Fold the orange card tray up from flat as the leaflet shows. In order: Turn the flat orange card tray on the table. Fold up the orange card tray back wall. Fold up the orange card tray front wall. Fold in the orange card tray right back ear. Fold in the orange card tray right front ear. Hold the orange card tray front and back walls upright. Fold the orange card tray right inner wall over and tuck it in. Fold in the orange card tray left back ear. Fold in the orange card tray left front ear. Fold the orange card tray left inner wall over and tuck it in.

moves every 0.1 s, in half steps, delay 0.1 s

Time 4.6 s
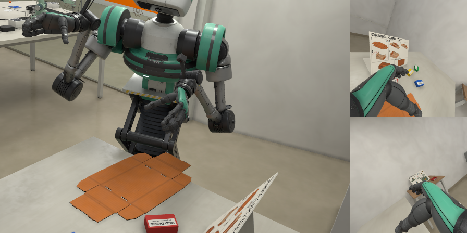C524 R414577539505531405405473487096t515488623i521606624m504606625r487607622l472604602e412647615 L504623521422543454448495585096t515512623i521394624m504394625r487393622l472396602e571661609

Li496500500m500544485r500542494l502524507
Li495500500m502556462r502564467l506554496
Lm502542456r503552448l507562468
Li498500500m502519468r502525456l504539454
Ll502512463
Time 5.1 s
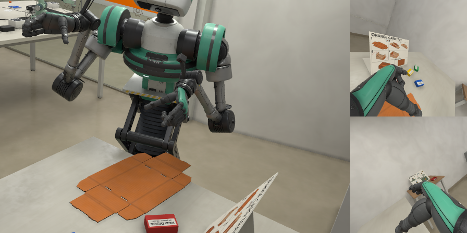C524 R414577539505531405405473487096t515488623i521606624m504606625r487607622l472604602e412647615 L504623521422543454448495585072t515512623i516396624m506455586r490460581l478458587e571661609

Lm500501494r500500495l500499483
Lm500500495r500499495l501499494
Rm500498500 Ll500500498
Ri498500500m500481499r500489501l500498501
Ri496500500m500456485r500458494l502476507
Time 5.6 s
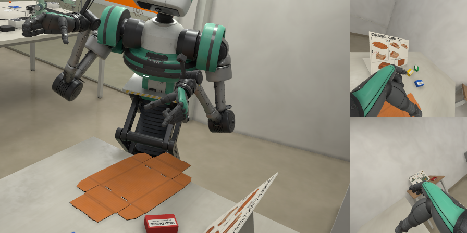C524 R414577539505531405405473487096t515488623i521606624m504605625r487606622l472604602e412647615 L504623521422543454448495585072t515512623i516395624m506457574r490460567l479461560e571661609

Ri495500500m502444462r502436467l506446496
Rm502458456r503448447l507438468
Ri498500500m502481468r502475456l504462454
Rl502488462
Rm500499494l500500484
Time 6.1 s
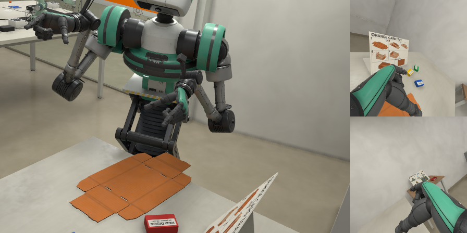C524 R414577539505531405405473487071t515488623i516604624m506544580r490539572l478538570e412647615 L504623521422543454448495585072t515512623i516395624m506457574r490460566l478461560e571661609

Ri500499500m500500495r500501495l501500494
R509518489505494504500t500503501i500497501 L497516502499502496500t500496501i500503501r500500499l501500499
R523544467517486510500t500516504i500485504m500500497r500501496l501500497 L491540509496506488500t500492502i500508502m500500498r500500497l501500498
R532562455523480516500t500504501i500497501m501500500l500501500 L486554512494508485500t500496501i500504501m500499500r500500499l501500500
R534566454523478516500t500503501i500493502m501500500 L486558512494508485500m500500501r500500501
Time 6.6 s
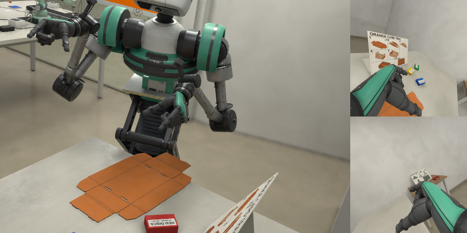C524 R417583534509539408407470478060t515496625i516597626m506543574r490540566l479539559e412648616 L503628522423546456450500586064t515507624i516400625m506457573r490460565l479461559e573661611

R534566454523478516500t500509501i500486501m500500498r500501498l500501499e490502517 L486558512496510483500t500502499i500497499l500500501
R535566456523478516500t500501500i500501499m499500500r500501500l500499500e487498509 L486558515495512482500t500501500i499500500
R536566460525478514500t500510502i500495501m500500499r500500499l500500499e490498507 L489556515495512479500i499500500
R537568466524480513500t500494498i499509498m500500502r500500501l500499501e493498505 L488556518498512477500t500499500i500501500
R539568468522480514500t500498498i500502498m500500501 L488552518498514477500i500501500
